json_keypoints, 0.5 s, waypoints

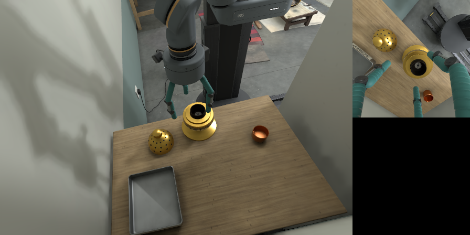R 499 -287 141, 1 -1 -100, -100 -3 -1, 108. Base. Camera 870 -307 597, -59 -5 -81, 11 98 -14
{"arm": {"points": [498.5, -286.0, 260.6, 563.2, -285.0, 140.9, 435.0, -288.4, 140.3]}, "base": [0.0, 0.0, 0.000]}

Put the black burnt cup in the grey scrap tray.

{"arm": {"points": [491.0, -260.5, 249.0, 554.9, -258.6, 128.8, 426.6, -262.1, 129.1]}}
